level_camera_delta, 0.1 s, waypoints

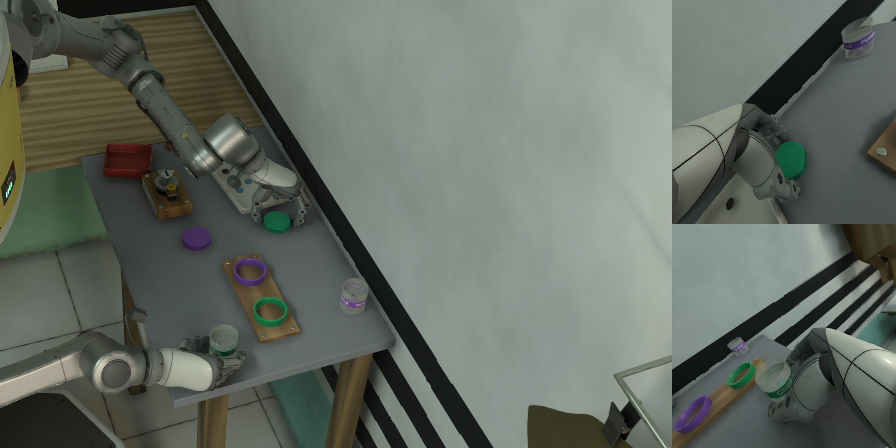R -47 1338 1106, 39 46 80, 90 0 -45, 37, tips 12 13 134, 16 85 136, 7 47 80, -10 43 72. L 36 1345 1472, 0 100 0, -99 0 -14, 64, tips 12 -10 134, 25 -91 136, 7 -89 135, -11 -44 71. Camera 2162, 8 67 74, 99 -12 0

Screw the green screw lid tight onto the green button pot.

R500500501500501500497t500501500i500496500m500500500r500500500 L499499500500500500495t501498500i500503500m500504500r500500500
